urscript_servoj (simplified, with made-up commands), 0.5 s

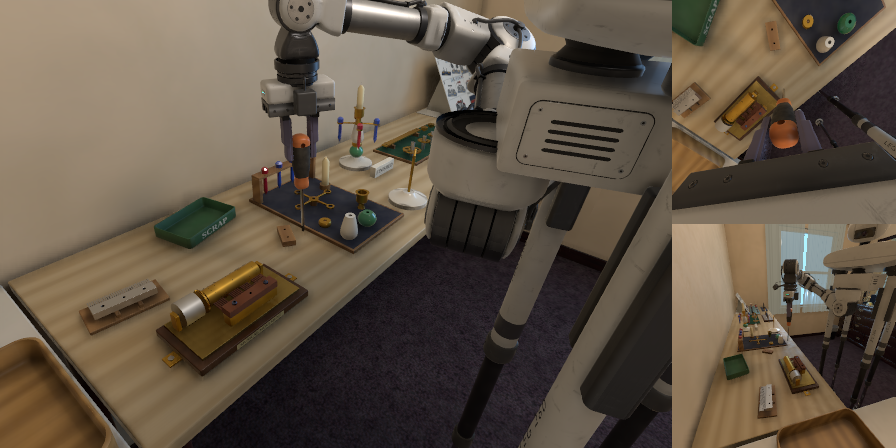R joints 95 110 -65 127 120 -99 87, 536 -146 1080, -2 -4 -100, -75 -66 4, 31. Torso joints 626. Base. Camera 277 458 1348, 25 -81 -54, -95 -32 5
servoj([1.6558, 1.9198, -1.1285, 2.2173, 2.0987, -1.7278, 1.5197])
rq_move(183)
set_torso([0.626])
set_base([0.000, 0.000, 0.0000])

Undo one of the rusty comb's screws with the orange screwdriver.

servoj([1.4320, 1.9384, -1.1595, 2.2616, 2.1444, -1.6179, 1.5935])
rq_move(252)
set_torso([0.627])
